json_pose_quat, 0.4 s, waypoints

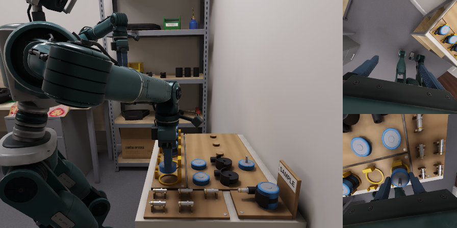R 330 -341 63, 0 0 -100, -42 -91 0, 48. L 331 217 301, 0 0 -100, 0 -100 0, 110. Base. Camera 104 -907 387, 37 89 -28, 92 -39 -2
{"right": {"position": [0.330, -0.341, 0.063], "rotation": [0.001, -0.977, 0.214, 0.002], "gripper": 0.048}, "left": {"position": [0.331, 0.217, 0.301], "rotation": [0.000, 1.000, 0.000, 0.000], "gripper": 0.110}, "base": [0.000, 0.000, 0.000]}

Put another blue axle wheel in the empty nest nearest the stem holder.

{"right": {"position": [0.331, -0.341, 0.053], "rotation": [0.005, -0.977, 0.215, 0.000], "gripper": 0.043}}
